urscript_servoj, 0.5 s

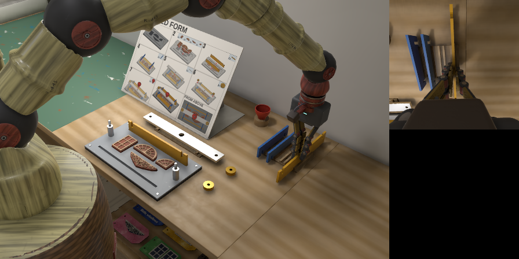R joints -20 47 24 60 0 49 -21, 718 254 47, 0 0 -100, 66 -75 0, 5. Torso joints 255. Base. Camera 319 -649 834, 8 79 -60, 100 -10 1
servoj([-0.3521, 0.8222, 0.4200, 1.0468, 0.0014, 0.8497, -0.3726])
rq_move(245)
set_torso([0.255])
set_base([0.000, 0.000, 0.0000])

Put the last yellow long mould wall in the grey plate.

servoj([-0.3557, 0.7559, 0.4188, 1.0874, 0.0011, 0.8766, -0.3687])
rq_move(255)
